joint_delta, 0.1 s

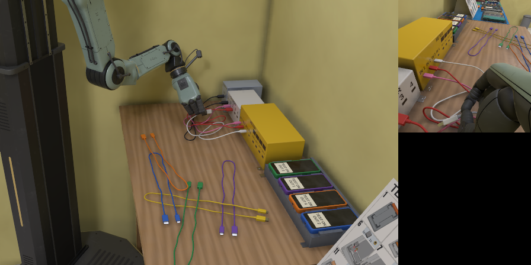R joints -79 9 83 -40 -101 147, 326 402 50, 39 30 -87, 47 -88 -9, 0, tips 20 51 129, 25 64 132, 8 55 75, -14 52 67. Torso joints 761. Base. Camera 820 -1055 830, -29 82 -49, 93 36 5

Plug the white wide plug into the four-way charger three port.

R476460543487544435500t504510495i502490494m500500500r500500500 B500500500
